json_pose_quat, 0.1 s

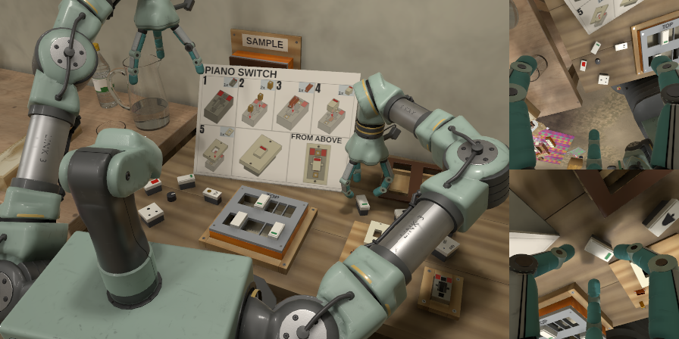R 542 -288 68, -1 0 -100, -95 -31 1, 56, tips 0 -36 147, 31 18 146, -31 18 147. L 549 167 341, 0 0 -100, 0 -100 0, 142, tips 0 82 147, 71 -41 147, -71 -41 147. Base. Camera -273 -247 707, 78 21 -59, 23 -97 -4
{"right": {"position": [0.542, -0.288, 0.068], "rotation": [0.001, 0.809, -0.588, -0.003], "gripper": 0.056, "thumb": [0.000, -0.036, 0.147], "index": [0.031, 0.018, 0.146], "middle": [-0.031, 0.018, 0.147]}, "left": {"position": [0.549, 0.167, 0.341], "rotation": [0.001, -1.000, 0.000, 0.001], "gripper": 0.142, "thumb": [0.000, 0.082, 0.147], "index": [0.071, -0.041, 0.147], "middle": [-0.071, -0.041, 0.147]}, "base": [0.000, 0.000, 0.000]}

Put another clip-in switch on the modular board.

{"right": {"position": [0.546, -0.293, 0.050], "rotation": [0.002, 0.805, -0.593, 0.001], "index": [0.032, 0.018, 0.146]}, "left": {"position": [0.549, 0.168, 0.341], "rotation": [0.000, -1.000, 0.000, 0.001]}}
